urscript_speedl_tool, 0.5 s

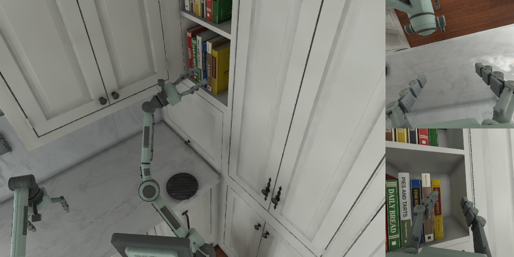R -7 659 1007, 87 -36 34, 44 26 -86, 60. L -596 990 555, 0 100 0, -80 0 -60, 116. Camera 1331, -3 69 73, 100 5 0

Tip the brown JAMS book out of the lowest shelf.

speedl(in_tool([0.079, -0.149, 0.048, 0.55, 0.54, -0.25]), a=5) # right
rq_move(122) # right
speedl(in_tool([0.000, 0.000, 0.000, 0.00, 0.00, 0.00]), a=5) # left
rq_move(0) # left
